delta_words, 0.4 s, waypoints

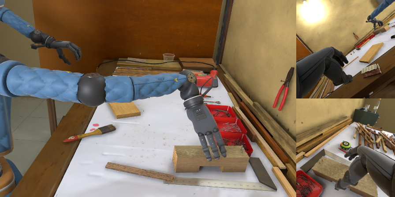R 243 456 669, 41 91 8, 8 6 -100, 88, tips 17 -6 123, 28 98 125, 6 99 124, -17 99 121. L -375 398 1288, 54 84 -6, -83 55 10, 40, tips 17 -19 124, 26 -75 124, 6 -75 124, -15 -76 121. Camera 553, 3 42 91, 100 -6 0

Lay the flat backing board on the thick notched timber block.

R right 2 down 47 away 3 tipright 1 close 11t500507500i500495500m500495500r501493500 L right 0 tipaway 0 open 1t500500500i500500500m500500500r500500500
